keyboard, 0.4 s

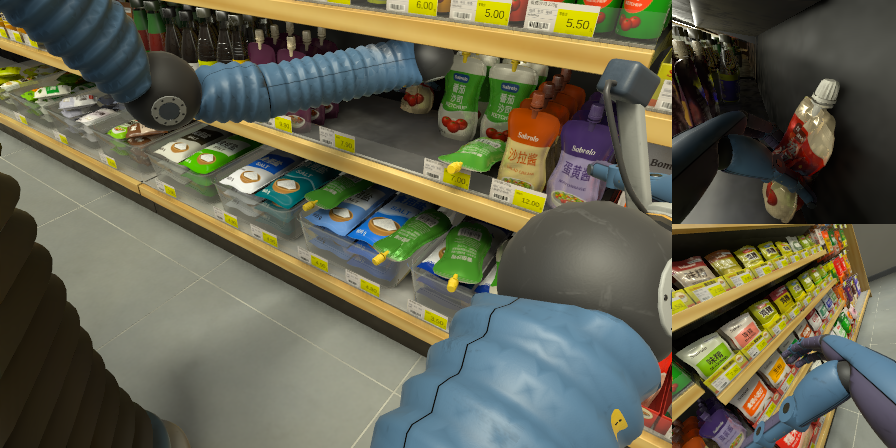R 286 209 342, 33 26 91, 94 0 -34, 116, tips 15 -27 139, 23 111 142, 6 111 142, -11 111 137. L 182 392 1115, 42 63 65, 82 5 -57, 47, tips 16 5 142, 23 -57 142, 6 -57 143, -11 -61 138. Camera 866, -1 58 81, 100 2 0

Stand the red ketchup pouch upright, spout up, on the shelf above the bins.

L> a1 s1 i1 l1 x15
